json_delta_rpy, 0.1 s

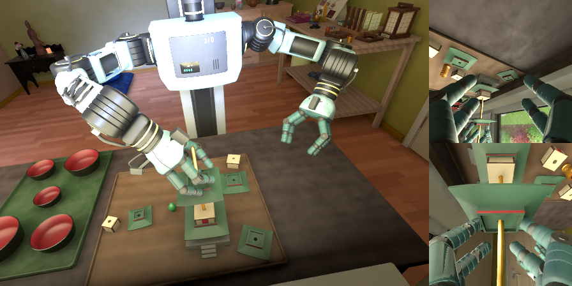R 600 -51 214, 3 61 -80, -100 5 -1, 46, tips 18 -31 131, 19 32 131, -19 21 129, -19 -21 129. L 499 220 169, 35 -50 -79, 82 57 0, 62, tips 18 39 131, 19 -40 131, -19 -39 131, -19 38 131. Base. Camera 943 -47 567, -78 6 -62, 14 99 -8

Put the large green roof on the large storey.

{"right": {"position": {"x": 0.8, "y": -0.7, "z": -15.7}, "grip": 0.28, "index": {"index_x": 0.0, "index_y": 1.0, "index_z": 1.0}}}
